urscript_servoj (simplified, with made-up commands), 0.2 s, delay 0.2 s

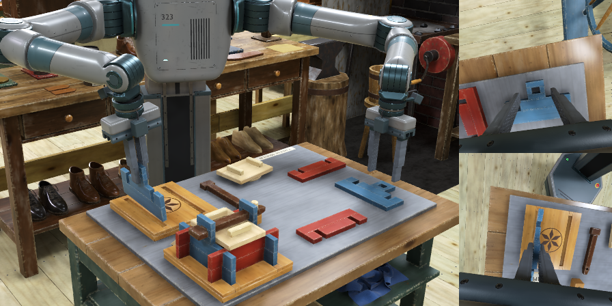R joints 93 38 -97 91 -80 83 -153, 639 -208 133, -9 10 -99, -41 91 13, 12. L joints 81 60 -89 92 85 -83 -35, 613 444 66, 0 -1 -100, 92 39 0, 71. Torso joints 711. Base. Camera 1963 -327 740, -89 23 -38, 24 97 1
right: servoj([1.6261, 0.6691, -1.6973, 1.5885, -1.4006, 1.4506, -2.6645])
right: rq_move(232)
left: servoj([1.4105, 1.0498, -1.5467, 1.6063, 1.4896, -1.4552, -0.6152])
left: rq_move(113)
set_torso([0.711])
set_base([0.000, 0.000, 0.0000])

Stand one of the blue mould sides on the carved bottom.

right: servoj([1.6223, 0.6703, -1.6990, 1.5892, -1.4054, 1.4467, -2.6654])
right: rq_move(255)
left: servoj([1.4060, 1.0479, -1.5485, 1.6051, 1.4809, -1.4493, -0.6144])
set_base([0.000, 0.000, 0.0001])
